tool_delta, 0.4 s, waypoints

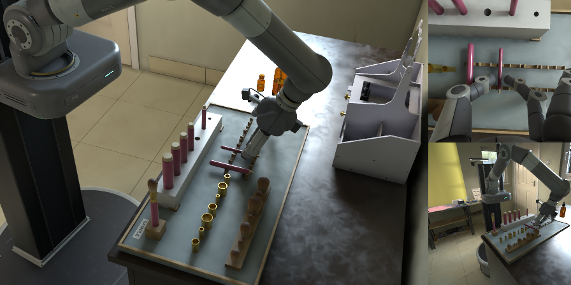R 121 817 964, -41 91 12, 34 3 94, 17, tips 0 -21 176, 30 125 157, 0 19 178, -30 125 157. Base. Camera 865, 2 64 77, 100 -3 0

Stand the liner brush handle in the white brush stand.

R494500511500500500498t500501500i500500500m500499500r500500500 B500500500
